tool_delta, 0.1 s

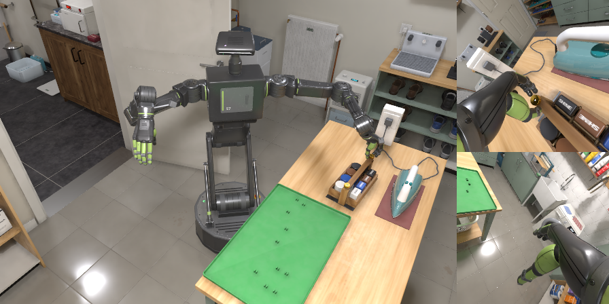R -297 906 1084, 0 100 0, -4 0 -100, 96, tips 15 -12 123, 21 106 124, 4 106 125, -13 107 122, -28 104 102. L 694 1125 1329, -2 100 -3, -90 -3 -44, 31, tips 15 -24 124, 24 -70 125, 6 -70 125, -10 -41 66, -21 -39 59. Base. Camera 1256, 0 64 77, 100 0 0

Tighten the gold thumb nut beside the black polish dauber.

R500500500500500500500t500500500 L500502501501499456499t500500500i500500500m500500500r500500500l500500500 B500500500
